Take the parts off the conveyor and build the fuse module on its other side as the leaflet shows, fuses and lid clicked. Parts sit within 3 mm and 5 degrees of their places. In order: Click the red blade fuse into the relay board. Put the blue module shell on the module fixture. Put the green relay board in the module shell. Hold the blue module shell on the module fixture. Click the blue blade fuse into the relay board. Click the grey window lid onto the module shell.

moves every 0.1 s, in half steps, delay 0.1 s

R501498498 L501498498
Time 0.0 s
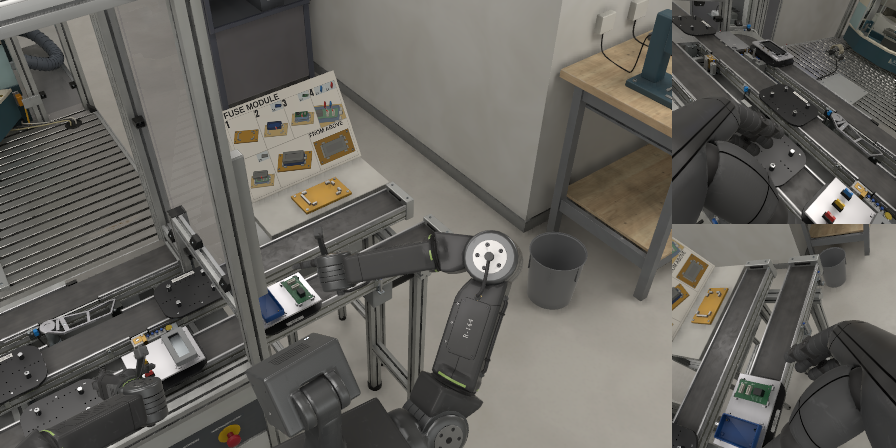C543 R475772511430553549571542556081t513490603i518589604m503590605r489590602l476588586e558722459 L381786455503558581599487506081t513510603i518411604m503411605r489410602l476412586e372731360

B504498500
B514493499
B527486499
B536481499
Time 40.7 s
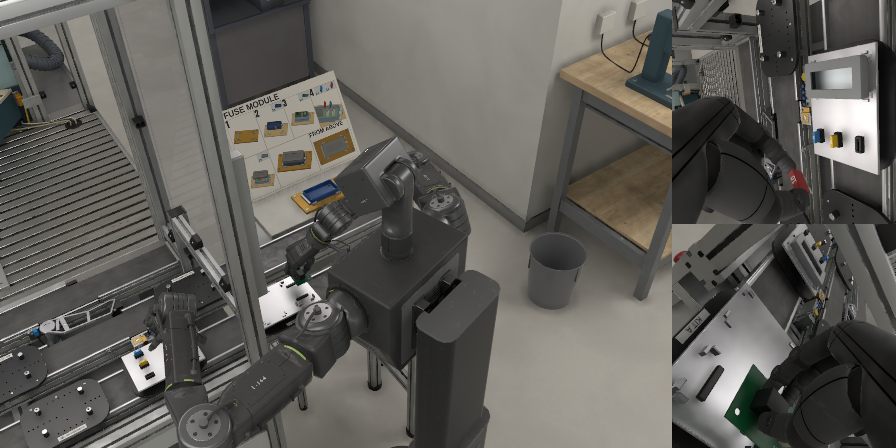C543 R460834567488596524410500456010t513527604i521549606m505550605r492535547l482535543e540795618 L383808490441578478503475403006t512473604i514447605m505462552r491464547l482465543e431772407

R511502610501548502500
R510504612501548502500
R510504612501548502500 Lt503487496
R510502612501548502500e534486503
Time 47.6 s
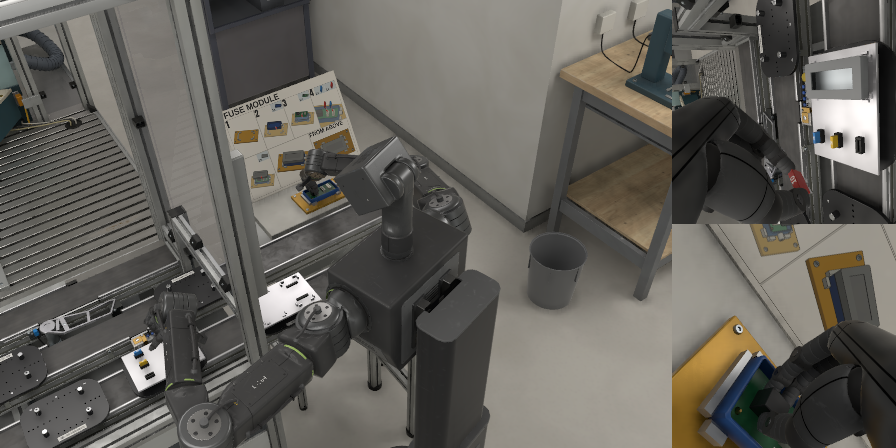C543 R465852672521597512446502584010t513526604i520549605m505550604r491536547l481535543e537797617 L383808490441578478503475403006t513473604i513447605m505462552r491464547l482465543e431772407

hold
Rt502517494i498490496m500493497
Rt500506498i499497499m500498499
Rt500499500i500501500m500501500
Rt500499500i500501500
Rt500499500i500502500m500502500
Rt500498500i500502500m500502500
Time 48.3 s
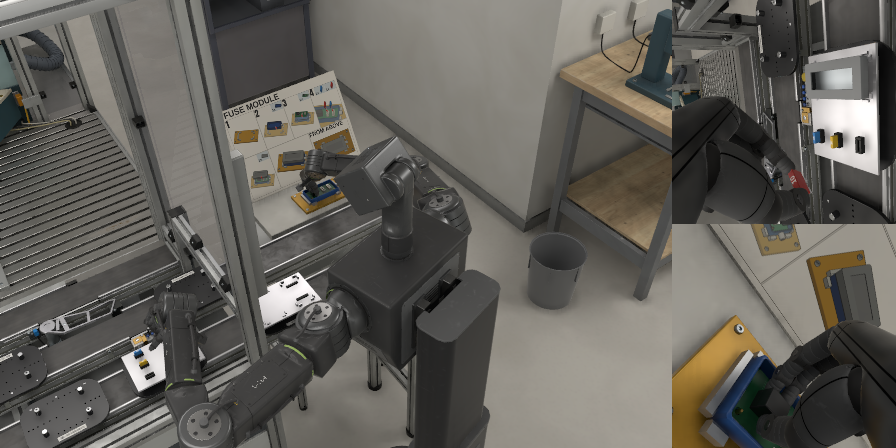C543 R465852672521597512446502584015t513524604i520551606m506551604r491536547l481535543e537797616 L383808490441578478503475403006t513473604i513447605m505462552r491464547l482465543e431772407

Rt500495500i500508500m500506500r500499501l500500501
R503500500t500495500i500509500r500500503l500500502
Rt500497500i500509500m500505501r500499504l500499503
Rt500499500i501508500m500504501l501498505
R503498500i501508500m500504501r501498504
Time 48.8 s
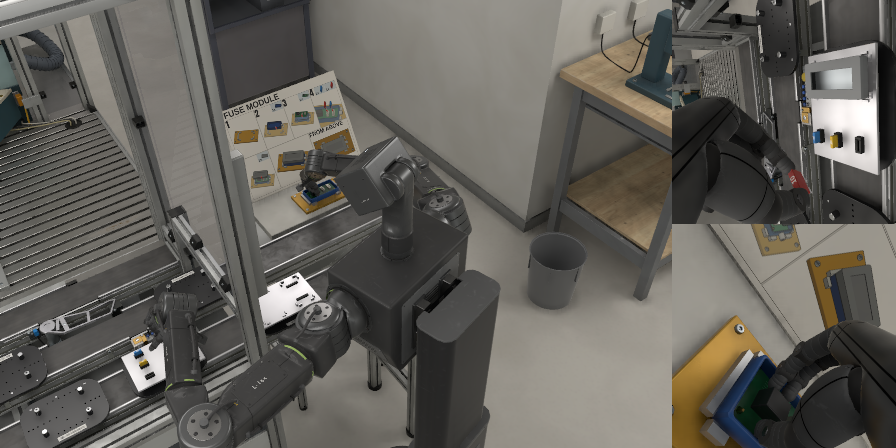C543 R465852672521597512446502584022t513521604i519555605m505556604r491536550l481535545e537797616 L383808490441578478503475403006t513473604i513447605m505462552r491464547l482465543e431772407

R501484502m500504501e500486503
R501464502t500498501i501508501r500499503
R503434498501500502500t500497501m500501501l500500501
R508410490504498502500t500499500i501503501m500499500
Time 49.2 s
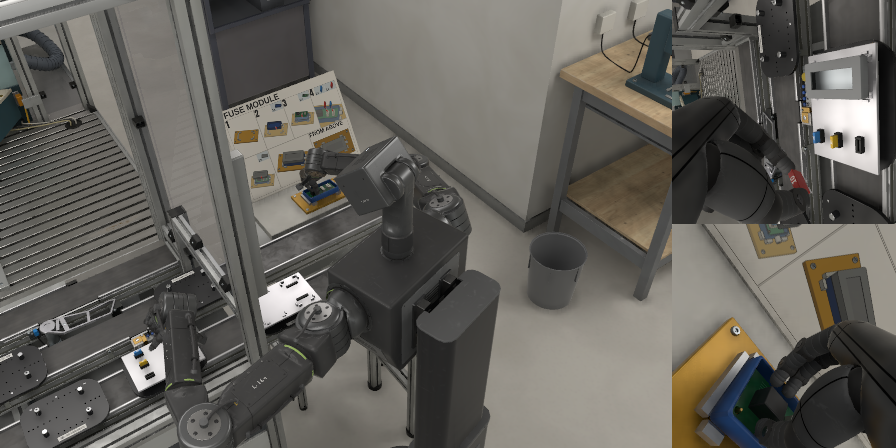C543 R465849672521597512446502584027t513521604i520561605m505560605r492534554l482533549e537796617 L383808490441578478503475403006t513473604i513447605m505462552r491464547l482465543e431772407

R518406466511494509500i500496500r500500501
R530414442521488517500i500495500
R540428424529484521500i499495500
R545438415532482524500
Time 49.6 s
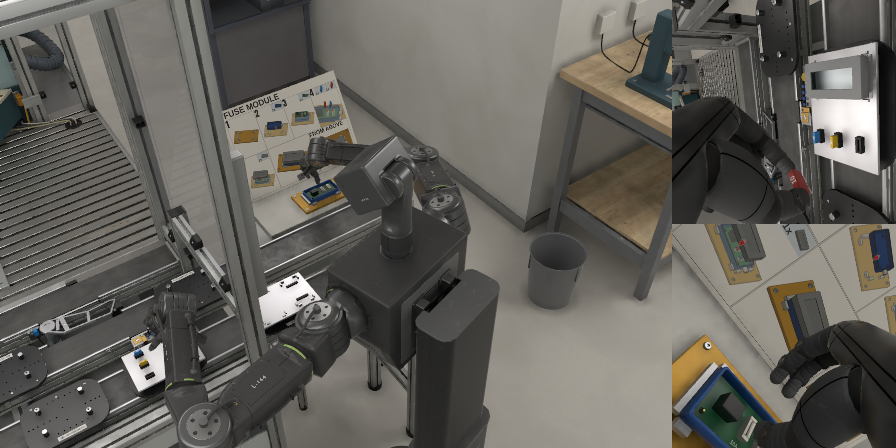C543 R466835668516597518443494582028t513520604i520561605m505559605r492533555l482533550e546791619 L383808490441578478503475403006t513473604i513447605m505462552r491464547l482465543e431772407

R545442410533482526500
R544444409533480526500
R544446409534480528500e590482486 Lt500488496i502514495
R544446409533480526500
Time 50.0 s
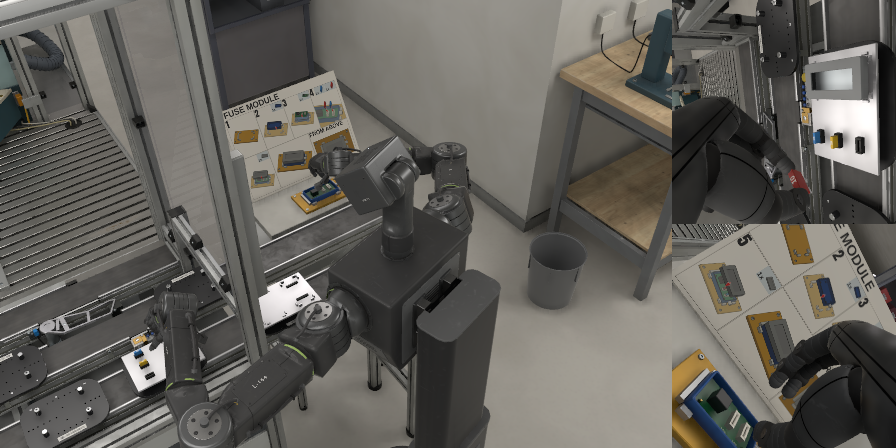C543 R473825655500593538438470572026t513520604i520558605m505559605r492534555l482533550e564790619 L383808490441578478503475403006t513473604i513447605m505462552r491464547l482465543e431772407

R542450413532482524500
R537454420528484522500
R530464438523486518500
R521474456516490513500
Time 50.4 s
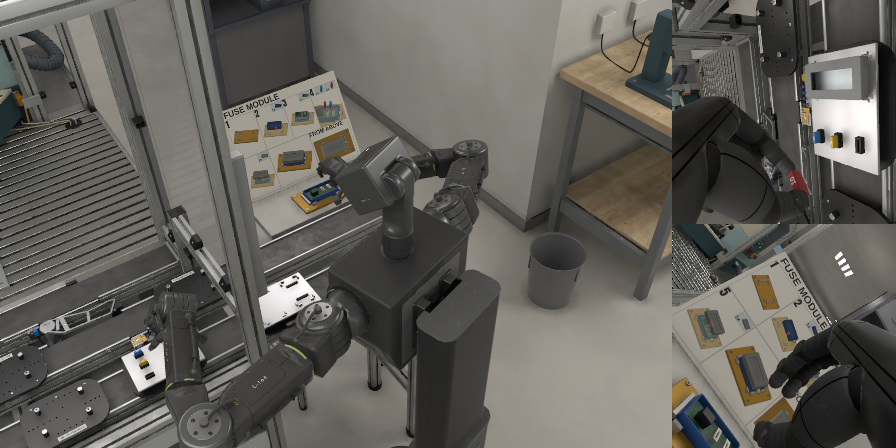C543 R479816641483583554437449558026t513520604i520558605m505559605r492533555l482533550e577787616 L383808490441578478503475403007t512474604i513448605m505462552r491464547l482465543e431772407

R512486475
hold
hold
hold
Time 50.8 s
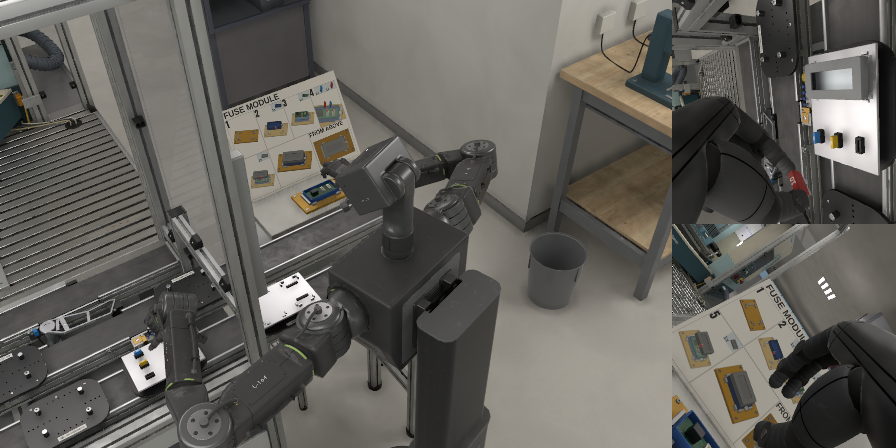C543 R481813636476577559437442552026t513520604i520558605m505559605r492533555l482533550e581786614 L383808490441578478503475403007t512474604i513448605m505462552r491464547l482465543e431772408

hold
B498499500
Lt502487497i502513496 B491494501
B481488503
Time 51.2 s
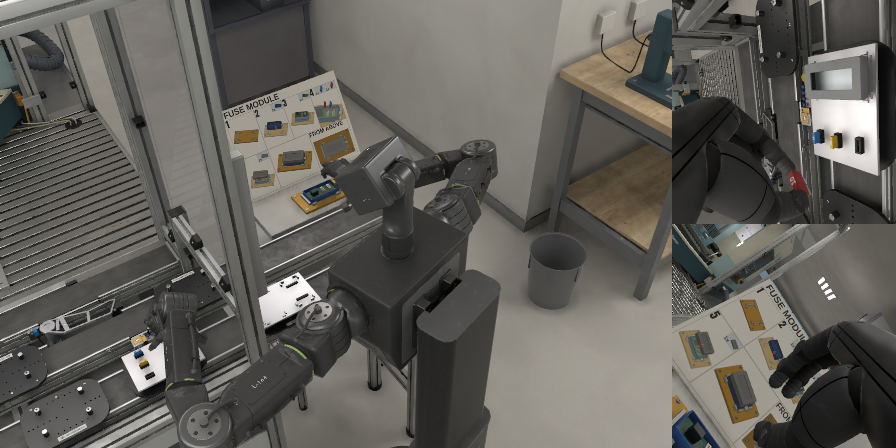C543 R481813636476578559437442552026t513520604i520558605m505559605r492534555l482533550e581786614 L383808490441578478503475403007t512474604i513448605m505462552r491464547l482465543e431772407

B472482505
B464476506
B457471507
R506500501 B451468508
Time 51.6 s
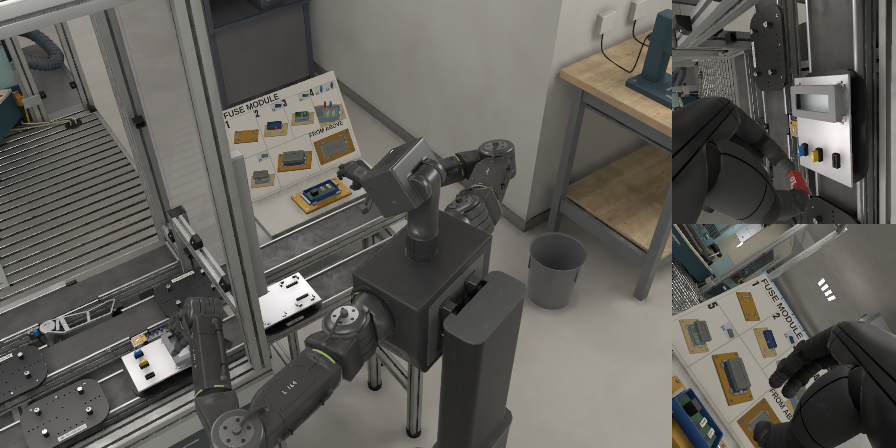C543 R495813632475577558436442551026t513520604i520558605m505559605r492534555l482533550e594786613 L400808485441578477505475403006t512474605i513447605m505462552r491464547l482465543e446771404

B448466509
B446465509
B446465509
B448466508
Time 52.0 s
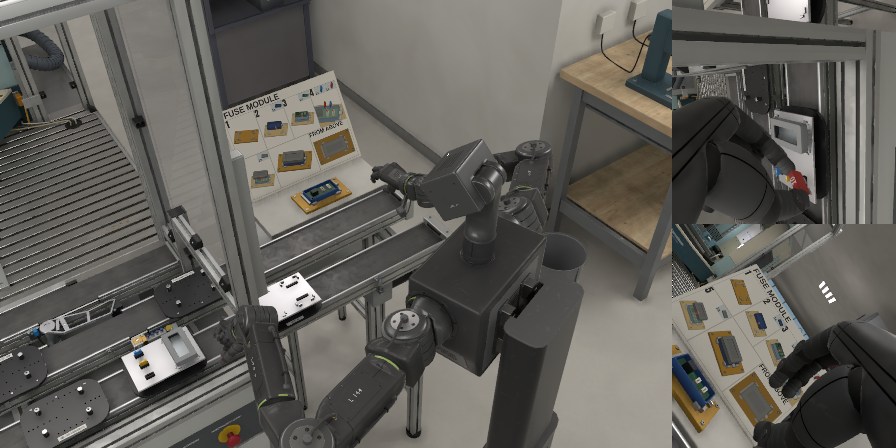C543 R519813627474578557435442549026t513520604i520558605m505559605r492533555l482533550e617786610 L427808478442578475507475403006t512474605i513447605m505462552r491464547l482465543e475772398

B452468508
B458472507
B465477506
B473482504
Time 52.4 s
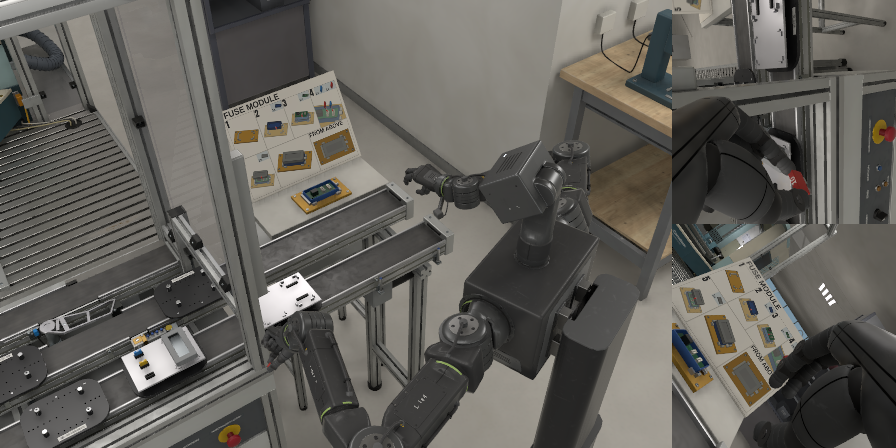C543 R541813624472577557434441547026t513520604i520558605m505559605r492533555l482533550e639786609 L452807472442577474509475404006t512474605i513447605m505462552r491464547l482465543e502772393

B482488503
B492494501
B501495498
Lt503487496 B508490494
